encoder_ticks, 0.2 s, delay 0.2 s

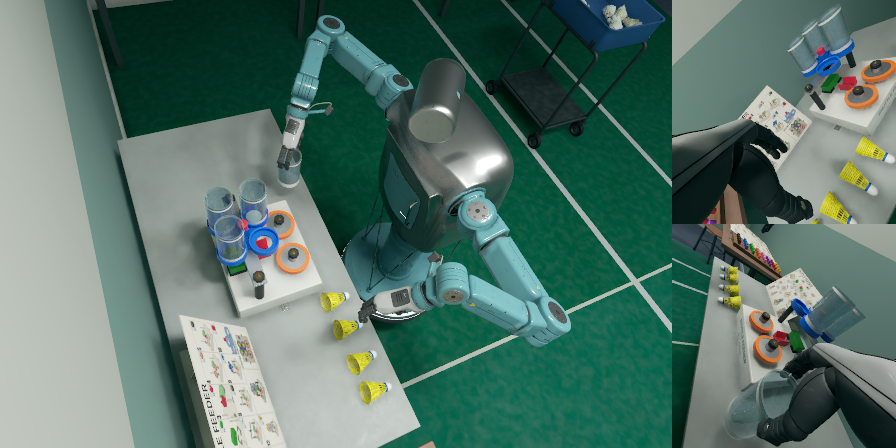R joints 116 75 -95 133 87 -56 16, 445 -219 205, 1 0 -100, 71 71 0, 65, tips 15 7 124, 21 87 125, 4 87 125. L joints 83 92 -41 125 94 -77 21, 438 369 301, 0 0 -100, -97 26 0, 71, tips 15 -4 125, 21 -90 126, 4 -90 125. Torso joints 190. Base. Camera 821 619 1330, -31 -43 -85, -91 40 13
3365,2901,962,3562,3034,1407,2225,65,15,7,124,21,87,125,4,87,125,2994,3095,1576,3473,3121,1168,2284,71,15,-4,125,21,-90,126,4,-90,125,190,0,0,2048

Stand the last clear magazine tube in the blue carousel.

3447,2723,1045,3578,3066,1313,2444,50,16,20,124,20,78,125,4,82,125,2995,3095,1577,3473,3121,1168,2284,71,15,-4,125,21,-90,126,4,-89,125,189,0,0,2048
